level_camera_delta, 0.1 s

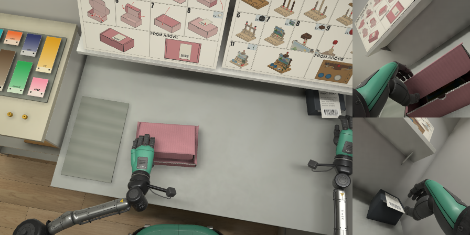R 598 1090 317, 22 60 77, 16 -80 57, 26, tips 15 27 124, 21 67 125, 4 67 125, -12 68 121, -28 70 109. L -93 1096 222, 2 89 46, -6 46 -89, 50, tips 15 -15 124, 21 -79 126, 4 -80 125, -12 -80 121, -28 -82 110. Base. Camera 2018, 0 95 30, 100 0 0

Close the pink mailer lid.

R501516500509500498501t500499499i500500500m500500500r500500500l500500500 L499514494507500500487t500497500i500502500m500501500r500500500 B500500500
